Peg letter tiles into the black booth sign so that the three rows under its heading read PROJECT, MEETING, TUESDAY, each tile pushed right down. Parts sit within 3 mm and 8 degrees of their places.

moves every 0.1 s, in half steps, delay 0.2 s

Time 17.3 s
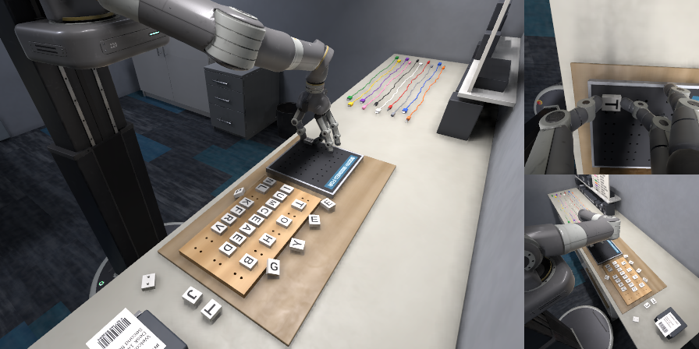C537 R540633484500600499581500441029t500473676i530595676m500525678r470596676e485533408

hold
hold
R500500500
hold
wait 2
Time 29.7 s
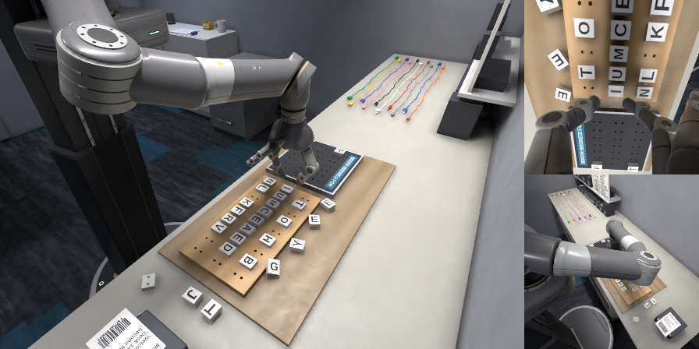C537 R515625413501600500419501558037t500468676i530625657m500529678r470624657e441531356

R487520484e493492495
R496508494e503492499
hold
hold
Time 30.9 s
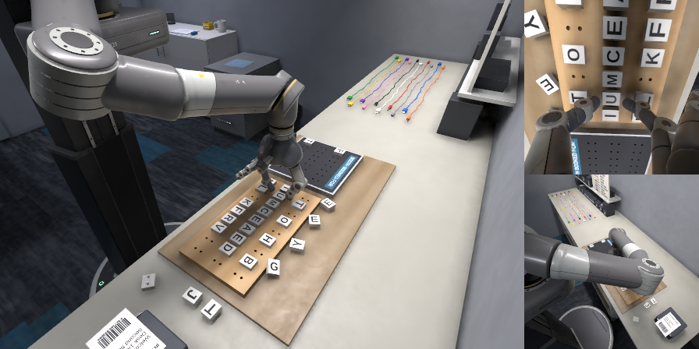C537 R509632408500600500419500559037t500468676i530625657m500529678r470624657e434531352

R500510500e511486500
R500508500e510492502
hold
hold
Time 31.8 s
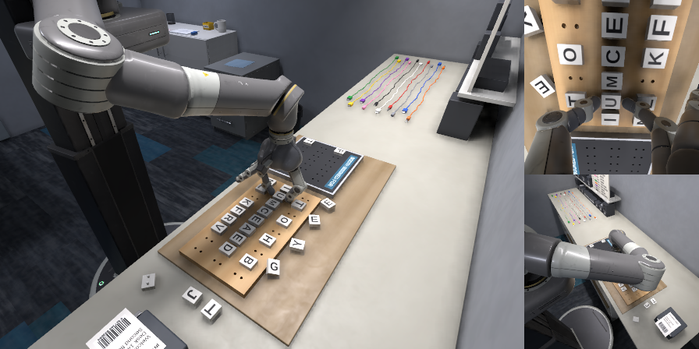C537 R509634408500600500419500559034t500470676i530625657m500527678r470624657e436529352

Rt500502499m500497499r500499501
Rt500505499i500496503m500492498r500495505
R500498500t500506498i500491507m500490497r500493506
R500488500m500491497r500493506
R502474505t500507498i500492506m500491497r500492506
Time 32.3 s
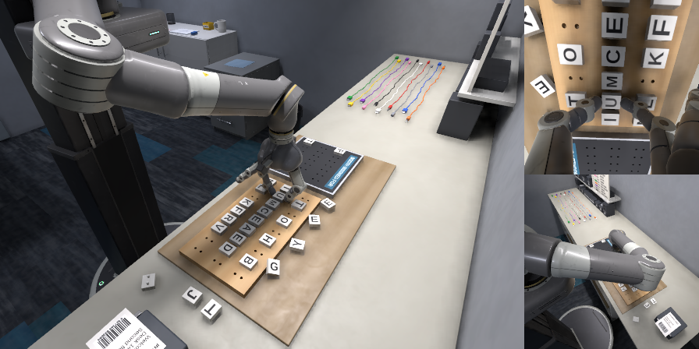C537 R509634408500600500419500559030t500472676i530622660m500525678r470622659e436529352

R508460518i500492506r500492506e517476500
R517456544i500492505r500492506e537474511
R530462579499500502500i500492505r500492505e566480529
R540474607i500492505r500493504e586492548
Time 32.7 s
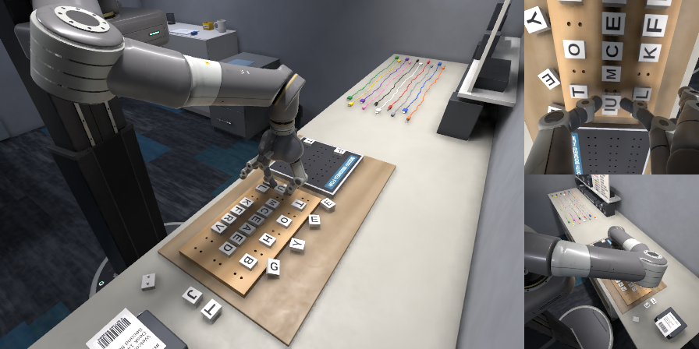C537 R510628411501600500419500559029t500472675i530612667m500524678r470612667e438525352

R543484617i500492505r500495503e592500561
R544490620i500492504r500494503e590504571
R542496619e585506578
R544502620i500495502r500496502e580508584
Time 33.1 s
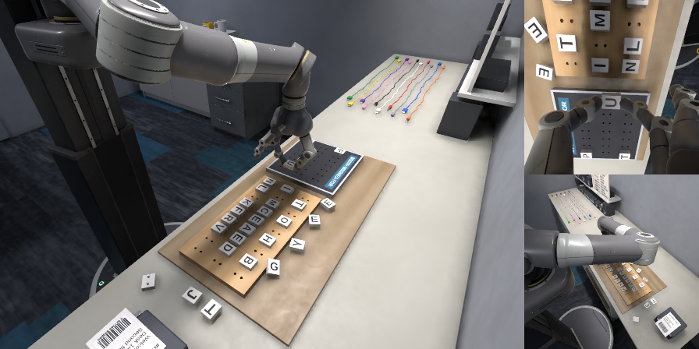C537 R519622434500600500419500559029t500472675i530602673m500524678r470604672e455523361

R544508620501498498500i500496502r500496502e573512590
R542510614e561516590
R538516604e550522589
R532524586r500497501e535522577
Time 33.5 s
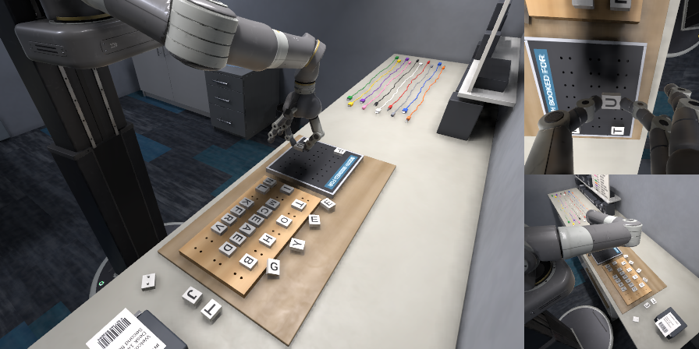C537 R529623460499600499419500559029t500472675i530595676m500524678r470598675e473524381

R520528556
R512524529
R505514509
hold
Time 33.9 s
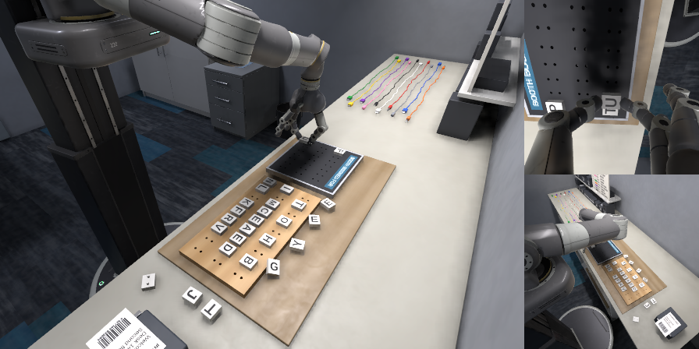C537 R535628477499600499419500559029t500472675i530594677m500524678r470595676e482528399

hold
hold
hold
R499506497
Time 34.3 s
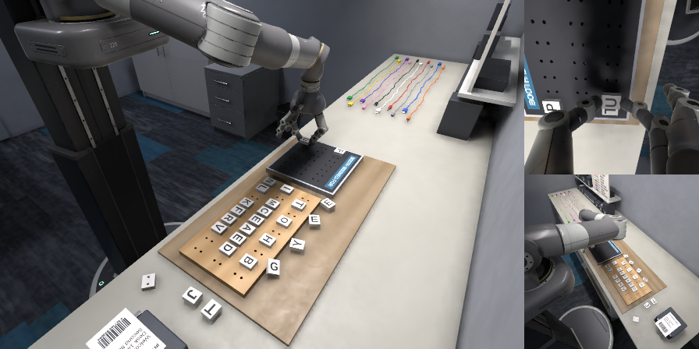C537 R535630477500600500419500559029t500472675i530594677m500524678r470595676e483529400

R499510497
R499510497
R501510498
R500512500
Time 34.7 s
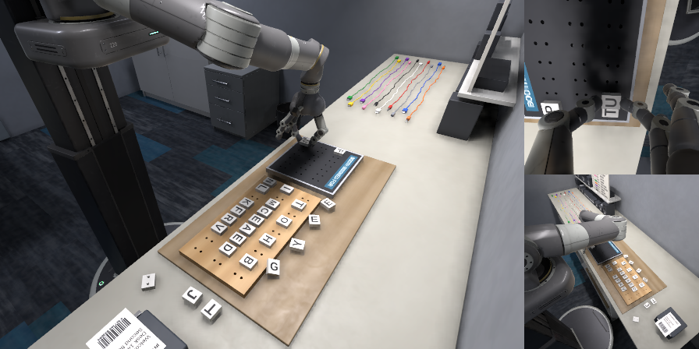C537 R535631477500600500419500559029t500472675i530594677m500524678r470595676e482530400

R500512500
R500510500
R500508500
hold
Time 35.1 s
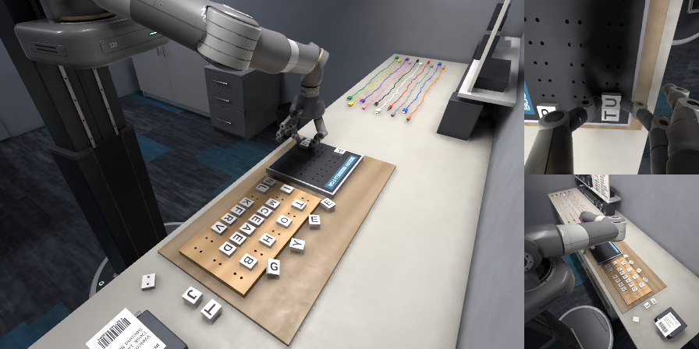C537 R535634477500600500419500559029t500472675i530594677m500524678r470595676e482531400

hold
Rt500506499m500492498
Rt500502499m500497499
Rt500499500m500501500
Rt500498500m500502500
Rt500498500m500502500
Rt500498500
hold
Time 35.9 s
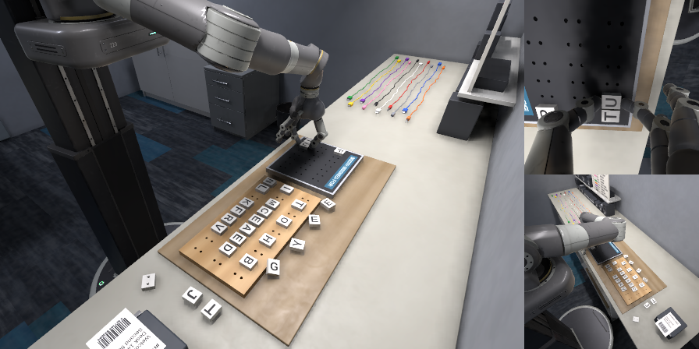C537 R535634477500600500419500559033t500470675i530594677m500527678r470595676e482532401

R498494499m500501500e496504494
R499484497
R499470487500498500500i500514493m500502500r500513493
R497460471500492500500i500517491r500517491
R489462437502476501500i500521487r500517490e477482441
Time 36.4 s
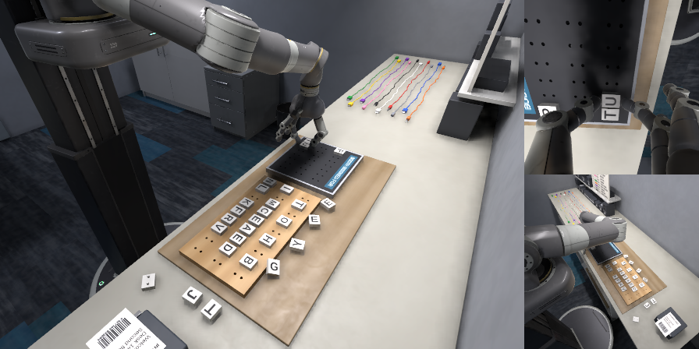C537 R535632476500600500419500558035t500469675i530595676m500527678r470595676e482532400

R484472401500456500500i500515490r500516489e455492415
R482480380500444500500i500512490r500513490e444496410
R481488378499438502500i500507494e436498413
R481492378499436502500i500505496r500505496e433502421
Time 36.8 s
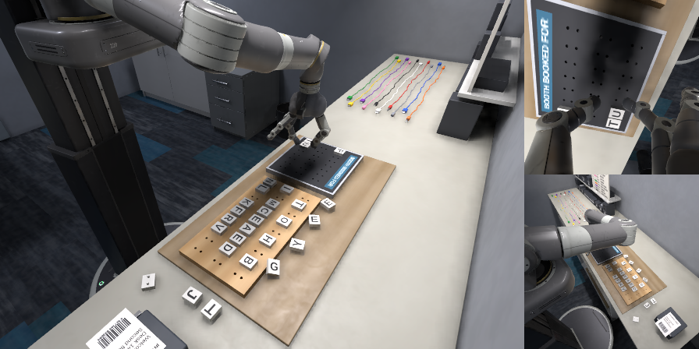C537 R532625460501600500407501537036t500469675i530619662m500529678r470618663e476528387

R481496378499436502500e430504428
R482498376499436502500e426502433
R481500378497436501500e426504442
R481502378497434501500e426508448
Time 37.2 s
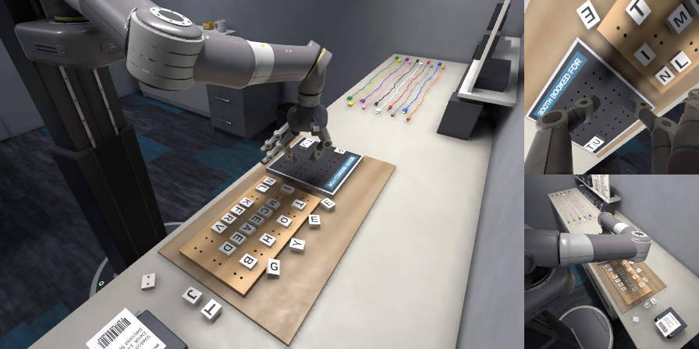C537 R528623433500600501401501489036t500469675i530624658m500529678r470625657e461528368

R481502378500434500500e426508455
R481504378500436500500e427508462
R481508378498438499500e433508468
R480512380497440501500e447486470
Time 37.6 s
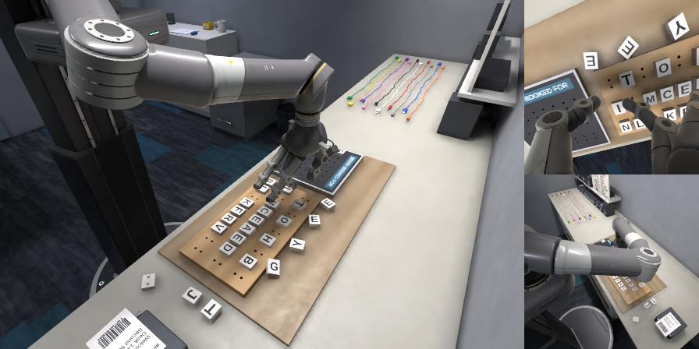C537 R524623406500600501419501442036t500469675i530624657m500529678r470625657e444530356

R481512382499444502500e456482476
R484516390500450500500e455502484
R484522401500458500500e461514490
R487526426498474499500e479504494
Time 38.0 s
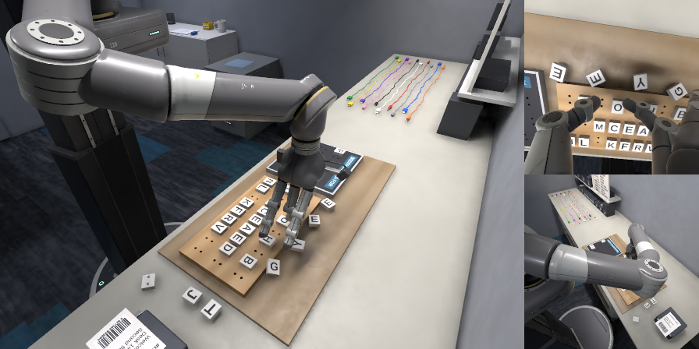C537 R520626379500600500452500412036t500469675i530624657m500529678r470625657e431528350

R493528454498488499500e495490496
R496520477e503488497
hold
hold
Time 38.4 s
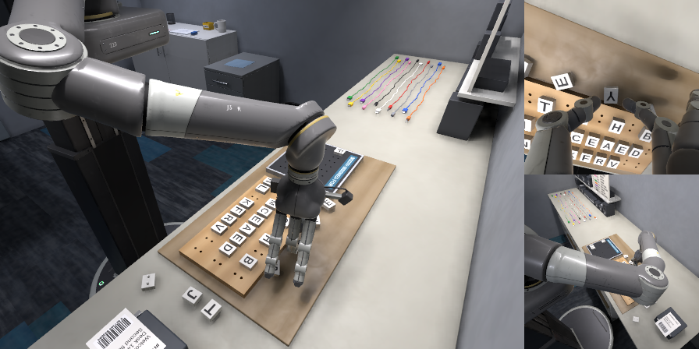C537 R517631365500600500468500405036t500469675i530624657m500529678r470625657e426529348

hold
R500500500t500501500m500499500
R501504503m500498500
R502506505t500500501m500500501
R502508505500498500500t500501500m500498500
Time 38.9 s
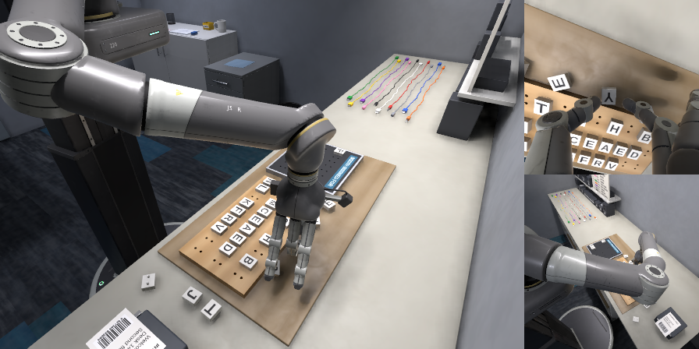C537 R517632364500600500468500405036t500469675i530624657m500529678r470625657e426529348

R502510505t500502500
R501510503t500503499i500499501m500495499r500499501
R500510500t500499500i500500499m500500501r500500499
R500512500t500500501m500501500
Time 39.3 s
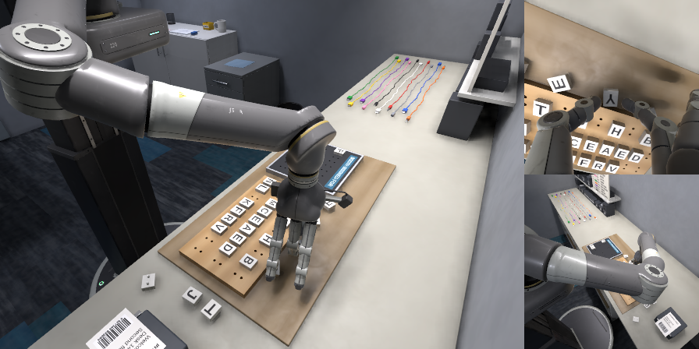C537 R518634365500600500469500405034t500470676i530624657m500527678r470625657e427530349

R500512500i500501499r500501499
R500508500t500501500r500505496
Rr500505496
Rr500502498
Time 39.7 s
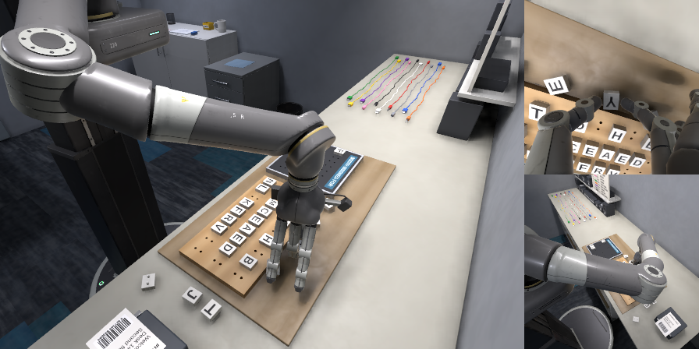C537 R518636366500600500469500405033t500470676i530624657m500527678r470621660e427531349

hold
Rt500502500m500499500
Rt500505500m500496500
hold
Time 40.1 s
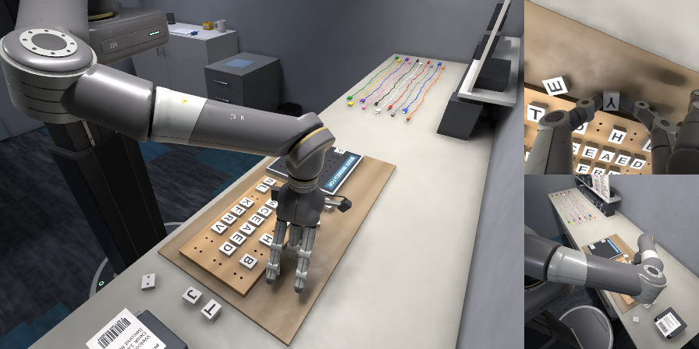C537 R518637366500600500469500405032t500471676i530625657m500527678r470623659e427531349

Rt500505500m500496500
Rt500501500m500501500
Rt500502499i500498502m500496499r500502498
Rt500505498i500493506m500491497r500498502
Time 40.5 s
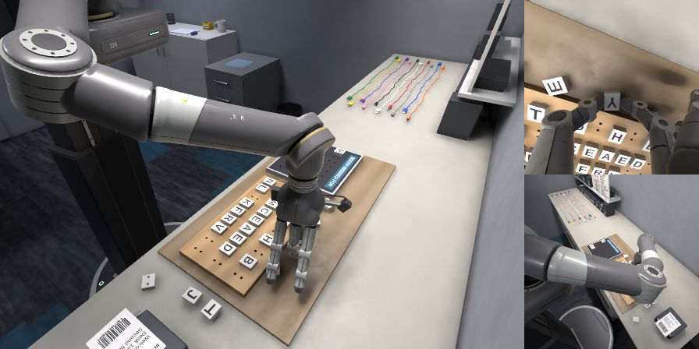C537 R518637366500600500469500405025t500475676i530625657m500524678r470622659e427531349

Rt500506498i500493506m500489497r500493505
Rt500506498i500492506r500491507
R500492500i500492506m500490497r500492506
R500482500i500492506r500497502
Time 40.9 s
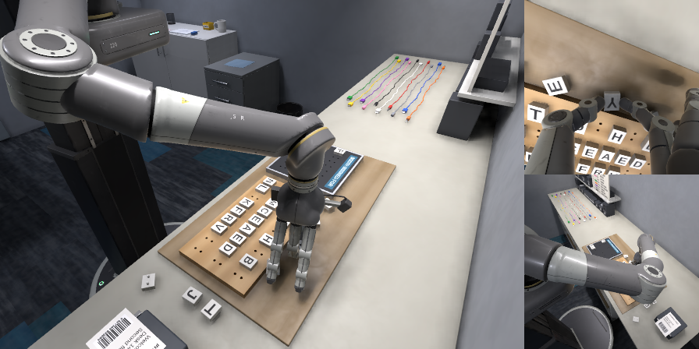C537 R518637365500600500469500405023t500476675i530620661m500523678r470618663e427531349

R500466511500494500500i500492505r500499501e496486494
R498454525500484500500i500492505e497480492
R496456546500464500500i500492505r500501499e502480494
R497466566500438500500i500492505e509488499
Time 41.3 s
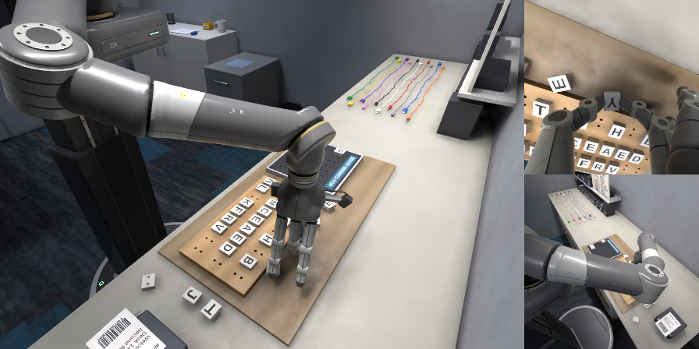C537 R518632366500600500470500404023t500476675i530610668m500523678r470607671e427529348

R495478576499424502500i500493504r500499500e517496505
R495486576501422503500i500496502r500496502e519502508
R496490574502420501500r500495503e518508509
R497494572500420500500i500498501r500494503e520510510
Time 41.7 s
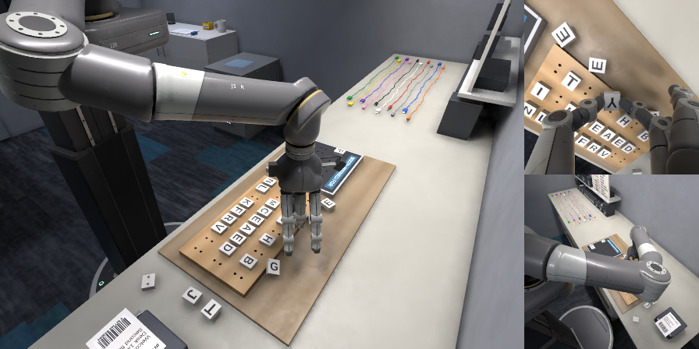C537 R517625379501600499512499401023t500476675i530600674m500523678r470607670e428526348

R497494572500422500500e523510512
R497496572502422501500e525508512
R495496569502422501500i500499500r500496502e526512515
R495498571500422500500e527514518
